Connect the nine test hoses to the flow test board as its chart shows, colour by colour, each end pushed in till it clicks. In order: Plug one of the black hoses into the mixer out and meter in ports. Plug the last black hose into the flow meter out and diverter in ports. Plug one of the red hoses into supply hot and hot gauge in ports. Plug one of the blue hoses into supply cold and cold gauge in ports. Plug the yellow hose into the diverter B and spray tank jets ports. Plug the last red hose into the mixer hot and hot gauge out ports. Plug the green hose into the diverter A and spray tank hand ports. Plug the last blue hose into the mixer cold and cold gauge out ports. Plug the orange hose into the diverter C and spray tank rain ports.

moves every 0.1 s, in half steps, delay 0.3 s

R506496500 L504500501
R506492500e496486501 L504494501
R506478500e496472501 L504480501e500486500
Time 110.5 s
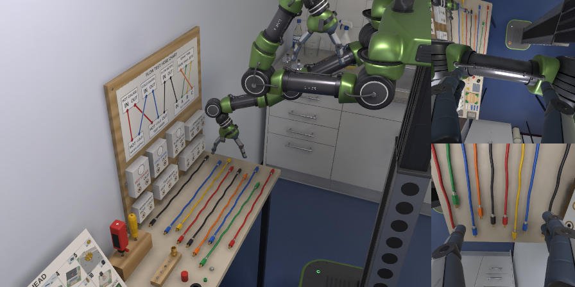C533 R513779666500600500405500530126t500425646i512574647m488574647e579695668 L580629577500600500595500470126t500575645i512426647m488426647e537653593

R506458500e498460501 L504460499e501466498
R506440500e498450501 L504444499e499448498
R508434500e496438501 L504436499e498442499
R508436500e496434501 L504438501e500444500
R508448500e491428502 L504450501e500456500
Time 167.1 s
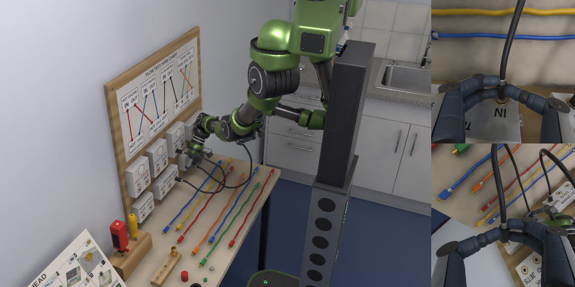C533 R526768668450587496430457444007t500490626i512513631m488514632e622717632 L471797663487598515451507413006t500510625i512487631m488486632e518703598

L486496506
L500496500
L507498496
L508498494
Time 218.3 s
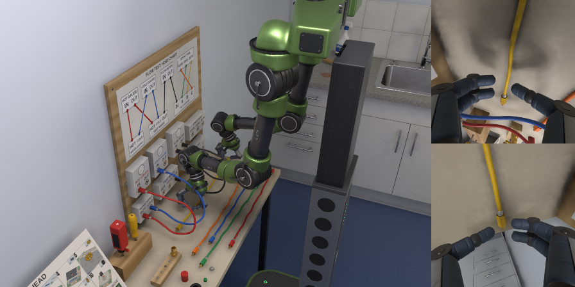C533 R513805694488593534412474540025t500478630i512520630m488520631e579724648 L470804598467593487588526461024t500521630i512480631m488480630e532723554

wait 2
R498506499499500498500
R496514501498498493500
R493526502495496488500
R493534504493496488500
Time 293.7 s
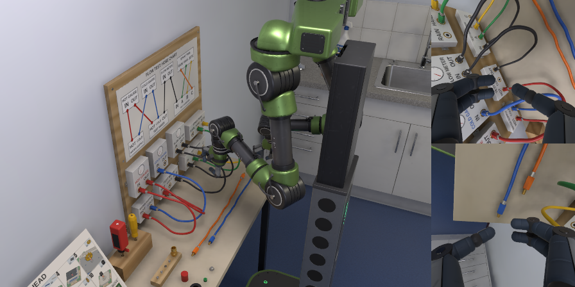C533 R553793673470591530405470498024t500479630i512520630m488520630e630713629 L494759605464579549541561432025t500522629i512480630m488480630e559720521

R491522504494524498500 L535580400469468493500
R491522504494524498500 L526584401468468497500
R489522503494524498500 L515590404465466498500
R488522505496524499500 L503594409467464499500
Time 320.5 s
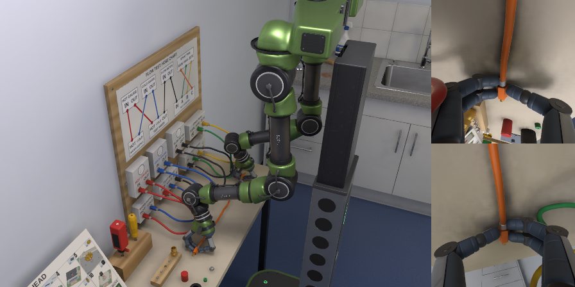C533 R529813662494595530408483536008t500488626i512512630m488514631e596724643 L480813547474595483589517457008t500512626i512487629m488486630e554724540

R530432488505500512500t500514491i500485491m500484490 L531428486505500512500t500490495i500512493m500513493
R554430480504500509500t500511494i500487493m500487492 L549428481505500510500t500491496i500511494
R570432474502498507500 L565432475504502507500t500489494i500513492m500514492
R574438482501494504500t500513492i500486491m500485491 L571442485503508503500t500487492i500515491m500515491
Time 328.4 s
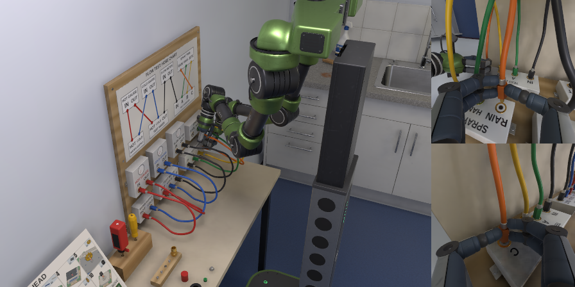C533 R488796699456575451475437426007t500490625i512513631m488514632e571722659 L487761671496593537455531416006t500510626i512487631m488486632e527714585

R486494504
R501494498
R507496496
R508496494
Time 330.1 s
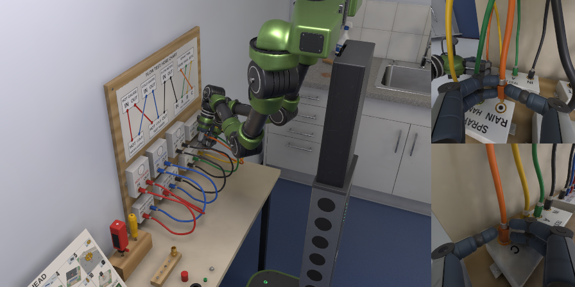C533 R487796700455575451475437426023t500479629i512519630m488519630e571722659 L487761671496593537455531416006t500510626i512487631m488486632e527714584

R532470520498500499500 L502502499502502501500
R537470525496500501500t500501500 L504504501504502501500
R529478523 L503508503
R518486516495500503500 L503508503504500501500
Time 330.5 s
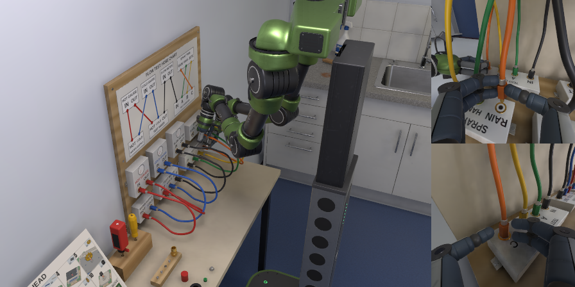C533 R490793702455575451475437426025t500478629i512520630m488520630e572722658 L486761671496593537455531416006t500510626i512487631m488486632e527714584

R508492509
hold
hold
hold
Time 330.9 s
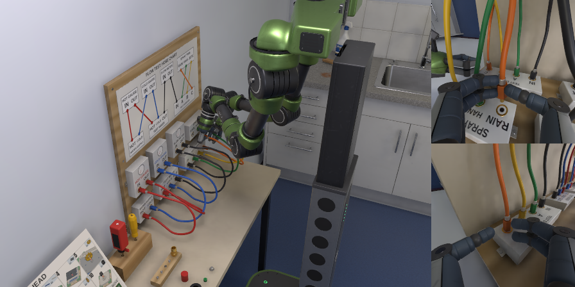C533 R493790706454573449475435428025t500479630i512520630m488520630e573722659 L487763672496592539454533417006t500510626i512487631m488486632e527714584

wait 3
R501500496
hold
hold
R503498497 L482498503499502498500
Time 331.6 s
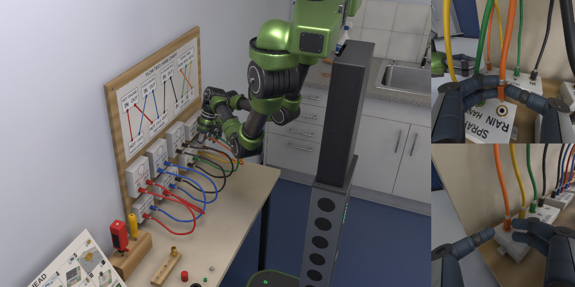C533 R493790706454573449475435428025t500479630i512520630m488520630e573722659 L487763672496592539454533417006t500510626i512487631m488486632e527714584

L468496510497504495500
L459496513
R501498498 L463496514
L470498512
L474496509
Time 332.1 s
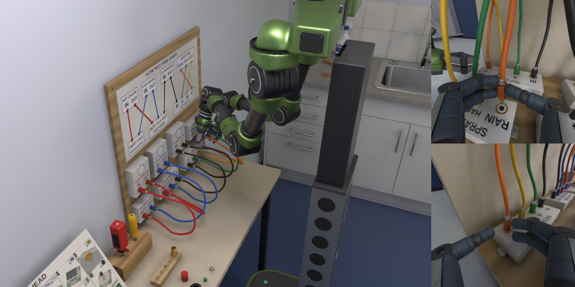C533 R494790706454573449475435428025t500479630i512520630m488520630e573722659 L483763674498593538454533418006t500510626i512487631m488486632e524712587

L484498504
hold
Lt500488493i500514492m500515491
Lt500486491i500516490m500516490
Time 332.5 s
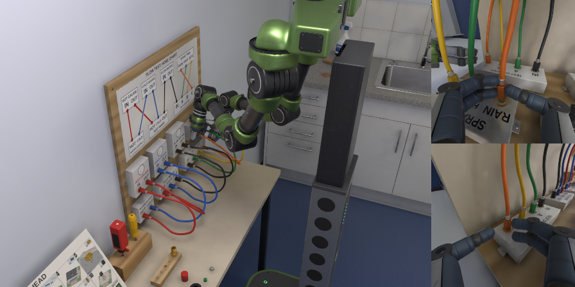C533 R494790706454573449475435428025t500479630i512520630m488520630e573722659 L478763676499593538454533418006t500510626i512487631m488486632e522710590

Lt500484489i500517489m500518488
hold
L491496502
L482496505
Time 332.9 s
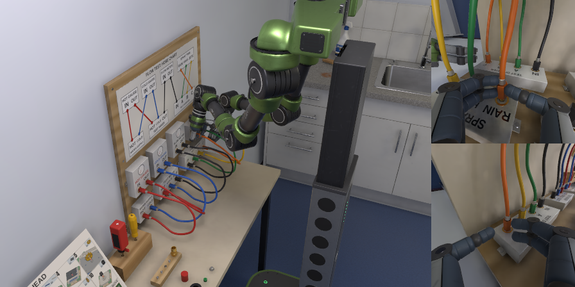C533 R494790706454573449475435428025t500479630i512520630m488520630e573722659 L478763676499593538454533418006t500510625i512487631m488486632e522710590

L474496509
L470496512
L468494512
hold
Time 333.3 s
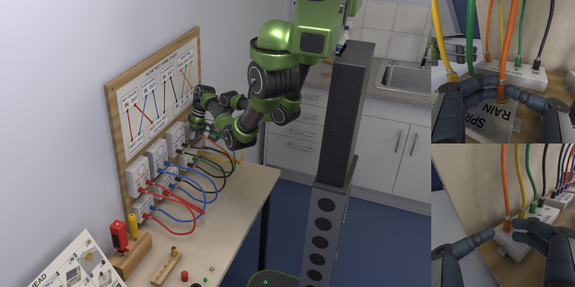C533 R494790706454573449476435428025t500479630i512520630m488520630e573722659 L477763676499593537453533418006t500510625i512487631m488486632e521709591

L486496504
L501496498
L508498494
hold
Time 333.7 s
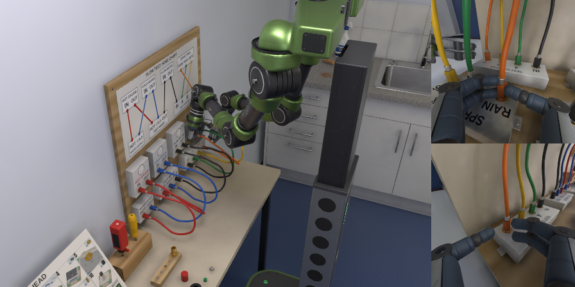C533 R494790705454573449476435428025t500479630i512520630m488520630e573722659 L476763677499593537453532418006t500510625i512487631m488486631e520708592

hold
hold
R504496495500500500500
Lt500486492i500516491m500516490
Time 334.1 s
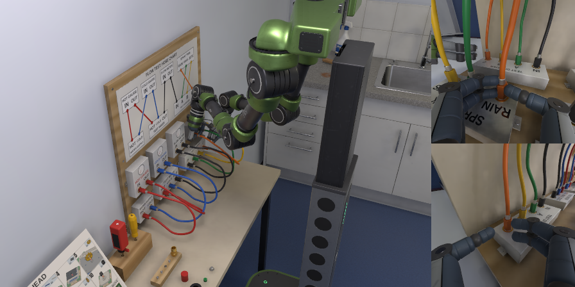C533 R493790706454573449475435428025t500479630i512520630m488520630e573722659 L476763677498593538454533418006t500510625i512487631m488486632e521709591

Rt500496500i500504500m500504500 Lt500486491i500516490m500517489
Rt500490500i500510500m500510500 L503498497t500493496i500509494m500509493
Rt500490500 L501498498t500509502i500494498m500495498
Lt500520504i500485499m500485499
R502498499 Lt500522504i500483499m500483499
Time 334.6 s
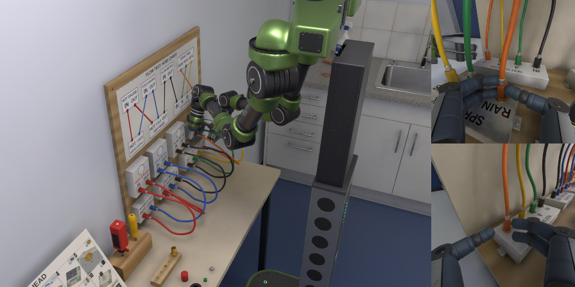C533 R493790706454573449475435428028t500477630i512522630m488522630e573722659 L476763677498593538454533418006t500510625i512487631m488486632e521709591

L502494494t500518503i500486501
L502486492t500507501i500493500m500494500
R502496499 L507472483
R506490502 L515460477501500502500t500499500
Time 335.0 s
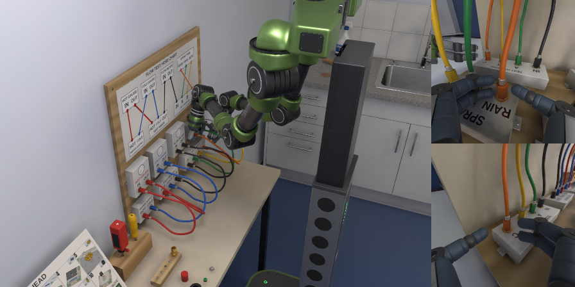C533 R494790705454573449475435428045t500468630i512530630m488530630e573722659 L476763677498593538454533418037t500528629i512473630m488473630e521709591

R519470507499500502500 L529452471504500507500
R531448515 L542448468506500514500
R546422520501498504500 L551450469509500521500
R557402518501498504500 L556454472511500526500
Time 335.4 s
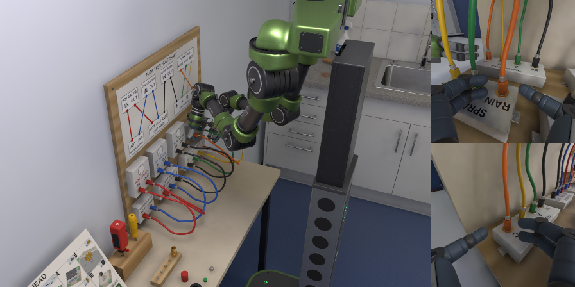C533 R494789706455573449475435428045t500468630i512530630m488530630e574722659 L477758674498592538454533418045t500532630i512469630m488470630e522711588

R562390507500498506500 L556456472513500529500
R560384492501500504500 L558456473514500531500
R555382474503500505500 L556456472514500531500
R551382460503500505500 L556456472515500529500
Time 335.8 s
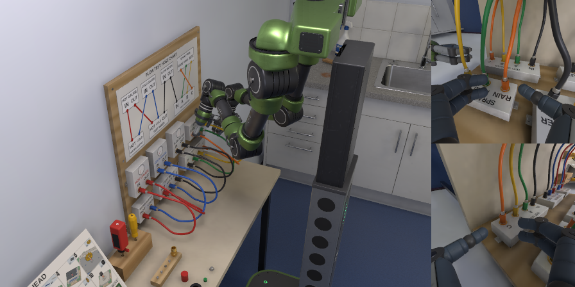C533 R501777709453572449477434428045t500468630i512530630m488530630e578723656 L485750670487589543450531419045t500532630i512469630m488470630e530716580

R548384449503500505500 L554456472513500529500
R546384442502498507500 L554456472513500527500
R542388439 L553458474511500526500
R539396443501498504500 L549460474511500526500
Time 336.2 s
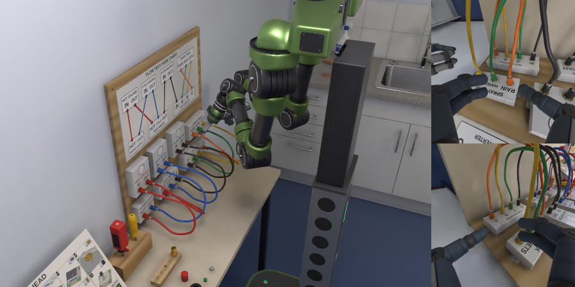C533 R511757706450572451479435427045t500468630i512530630m488530630e583724650 L494743666472582550444528422045t500532630i512469630m488470630e537720571

R532416455501500504500 L540468478509500521500
R524438467 L528476483508500515500
R514464481 L515486490
R507482490
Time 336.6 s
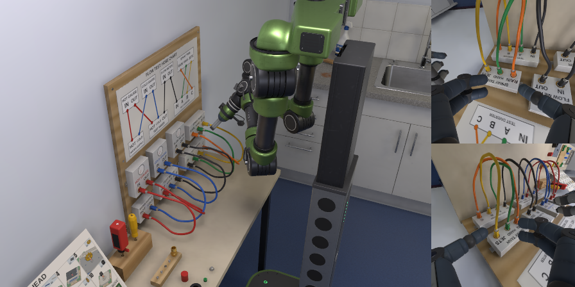C533 R518739697449571452481436426045t500468630i512530630m488530630e587724645 L502736662460573555440525424045t500532630i512469630m488470630e541722564

hold
L502500499499500502500
hold
hold
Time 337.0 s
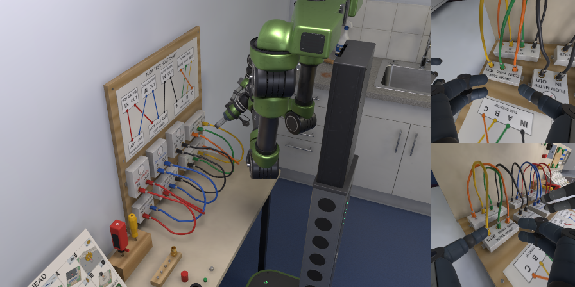C533 R520733694448570452481436426045t500468630i512530630m488530630e587724645 L505733661456570557439524424045t500532630i512469630m488470630e541723562

hold
hold
hold
hold
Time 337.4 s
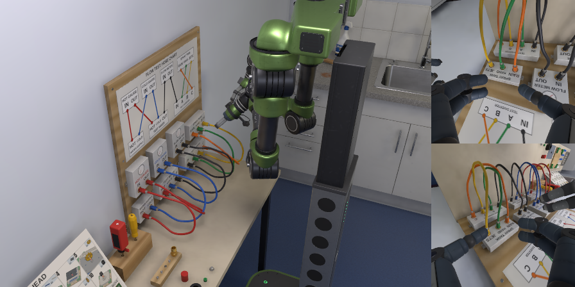C533 R520733694448570452482436426045t500468630i512530630m488530630e587724645 L505733661456569557439523424045t500532630i512469630m488470630e541723562

hold
hold
hold
hold
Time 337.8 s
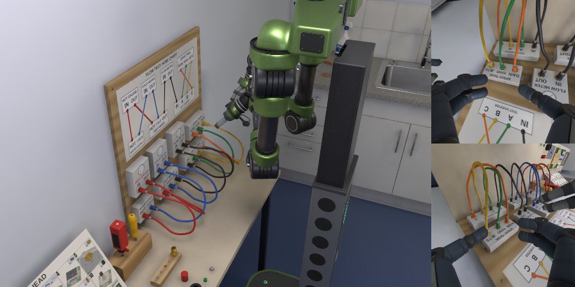C533 R520733694448570452482435426045t500468630i512530630m488530630e587724645 L505733661456570557439523424045t500532630i512469630m488470630e541723562

hold
hold
hold
hold
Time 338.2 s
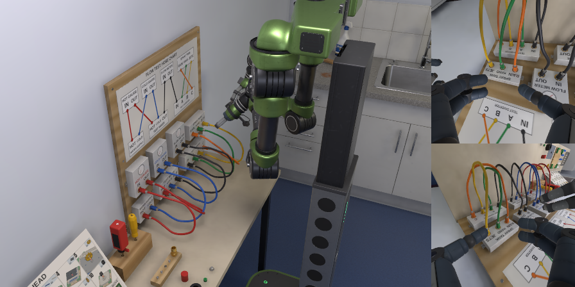C533 R520733694448570452482435426045t500468630i512530630m488530630e587724645 L505733661456570557439523424045t500532630i512469630m488470630e541723562

done
